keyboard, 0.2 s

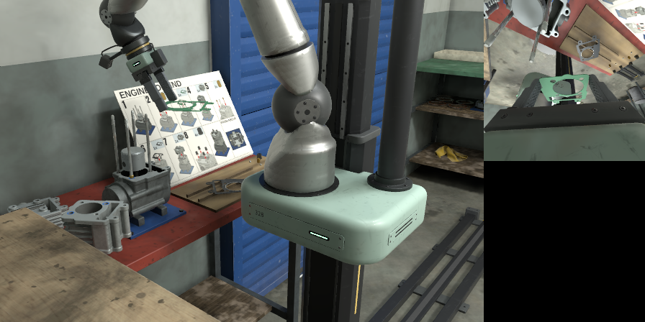R -179 254 1099, 45 89 -4, 9 0 100, 86. Base. Camera 1273, 0 35 94, 100 1 0

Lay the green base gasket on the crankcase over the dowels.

> a10 r15 s7 q8 x2
